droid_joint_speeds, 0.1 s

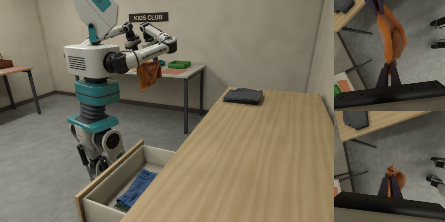R joints 105 27 -77 98 87 -102 -18, 505 -93 1155, 34 0 -94, -94 4 -34, 8. L joints 109 26 -82 97 -90 98 -21, 506 87 1156, 34 0 -94, -94 3 -34, 8. Torso joints 402. Base. Camera -781 -1238 1436, 72 59 -36, 63 -78 -3

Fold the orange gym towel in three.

[0.00, 0.01, 0.00, 0.02, 0.00, 0.00, 0.01, 0.95, 0.01, 0.00, 0.00, 0.01, 0.00, 0.00, 0.01, 0.95, 0.000, 0.216, 0.000, 0.00]
